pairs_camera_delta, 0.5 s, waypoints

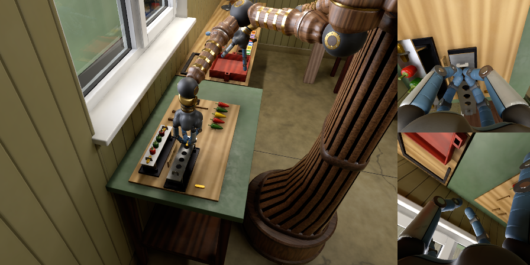R 150 -454 1589, -54 48 70, -40 59 -71, 16, tips 0 -18 179, 146 0 157, 0 18 179, -146 0 157. L -49 36 1259, -2 74 67, 91 -26 32, 5, tips 0 11 177, 15 -4 177, 2 -14 177, -15 3 177. Camera 981, 2 -74 -67

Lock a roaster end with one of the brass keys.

R: position x=+0 y=+0 z=+0 grip=-1 thumb thumb_x=+0 thumb_y=+0 thumb_z=+0 index index_x=+0 index_y=+0 index_z=+0 middle middle_x=+0 middle_y=+0 middle_z=+0 ring ring_x=+0 ring_y=+0 ring_z=+0 | L: position x=+0 y=+0 z=+0 grip=+20 thumb thumb_x=+0 thumb_y=+12 thumb_z=+2 index index_x=+10 index_y=+5 index_z=+3 middle middle_x=-2 middle_y=-9 middle_z=+2 ring ring_x=-8 ring_y=-3 ring_z=+2
